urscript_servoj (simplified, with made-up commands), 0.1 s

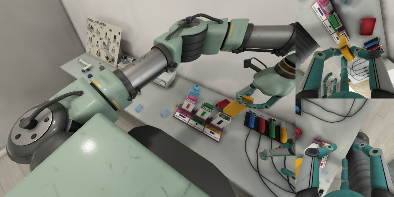R joints 92 62 -84 132 -123 116 39, 365 -279 199, 0 0 -100, -99 13 0, 47, tips 0 -32 147, 27 16 146, -28 16 146. L joints 98 -9 -83 69 -130 122 38, 496 -133 260, 6 1 -100, 100 3 6, 22, tips 0 25 147, 13 -10 144, -13 -9 144. Torso joints 426. Base. Camera 86 38 602, 48 34 -81, 58 -82 -1
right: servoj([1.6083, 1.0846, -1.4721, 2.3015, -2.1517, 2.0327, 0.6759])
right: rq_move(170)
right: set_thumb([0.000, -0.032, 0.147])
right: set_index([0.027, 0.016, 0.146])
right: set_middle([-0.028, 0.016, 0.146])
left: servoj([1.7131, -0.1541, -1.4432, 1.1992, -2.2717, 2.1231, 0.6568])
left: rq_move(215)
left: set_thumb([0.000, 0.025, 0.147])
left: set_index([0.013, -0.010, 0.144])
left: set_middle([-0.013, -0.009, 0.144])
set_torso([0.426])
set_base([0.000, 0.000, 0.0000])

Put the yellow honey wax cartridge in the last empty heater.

right: servoj([1.6084, 1.0834, -1.4716, 2.3026, -2.1516, 2.0333, 0.6781])
right: rq_move(169)
right: set_thumb([0.000, -0.032, 0.146])
right: set_index([0.028, 0.016, 0.146])
left: servoj([1.6623, -0.1619, -1.4569, 1.2098, -2.2950, 2.0775, 0.6835])
left: rq_move(242)
left: set_thumb([0.000, 0.009, 0.140])
left: set_index([0.008, 0.002, 0.139])
left: set_middle([-0.008, 0.001, 0.140])
set_base([0.000, 0.000, -0.0001])
